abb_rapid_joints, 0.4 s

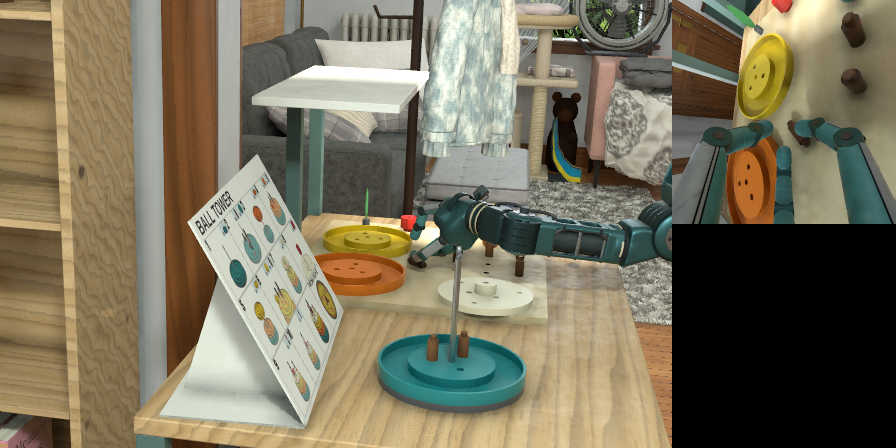R joints -18 12 85 -90 -56 -96, 607 -26 59, 63 -50 -59, -47 37 -80, 29, tips 0 -23 152, 20 12 152, -20 11 152. Torso joints 615. Base. Camera 431 1729 585, 18 -95 -27, -98 -20 3
MoveAbsJ [-18.2,11.5,85.4,-89.6,-56.4,-95.9], vmax, fine, tool0;
g_MoveTo 29.5;
Set_thumb [0.0,-23.0,152.3];
Set_index [20.2,11.7,152.1];
Set_middle [-19.7,11.4,152.3];
Set_torso [615.3];
Set_base [0.0,0.0,0.0];

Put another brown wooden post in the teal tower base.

MoveAbsJ [-17.8,11.5,85.0,-90.1,-55.9,-95.2], vmax, fine, tool0;
g_MoveTo 29.6;
Set_thumb [0.0,-22.9,152.3];
Set_index [20.0,11.2,152.0];
Set_middle [-19.3,11.4,152.3];
